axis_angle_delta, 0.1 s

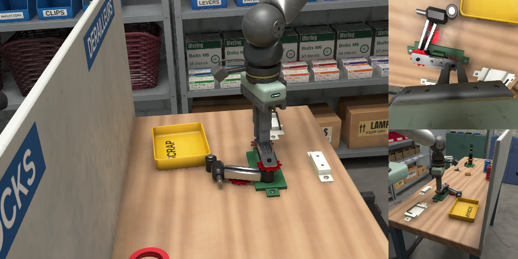R 521 -46 64, 0 0 -100, 28 -96 0, 16. Camera 662 825 529, 0 -89 -46, -100 4 -6

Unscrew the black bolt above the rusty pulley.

position: 0.0 0.0 -0.1; rotation: 0.03 0.10 1.00 5.0; gripper: 2.1
